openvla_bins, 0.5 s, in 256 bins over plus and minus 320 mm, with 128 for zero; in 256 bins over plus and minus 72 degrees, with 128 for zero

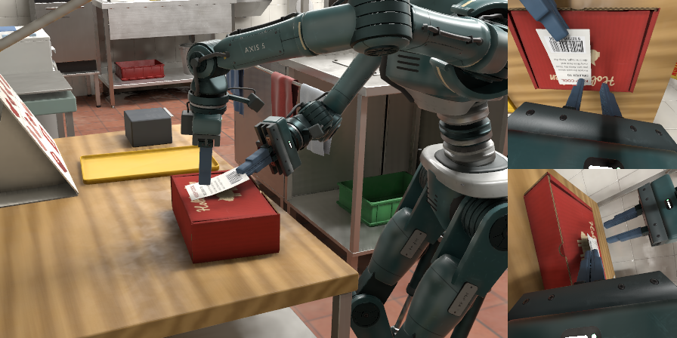R -18 4 1210, -69 52 -50, -34 -85 -40, 0. L -88 9 1137, -7 93 37, 4 38 -93, 30. Base. Camera 523, 0 -94 -34

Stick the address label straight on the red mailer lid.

129 131 129 128 128 128 1 124 137 148 124 128 124 70 128 128 128
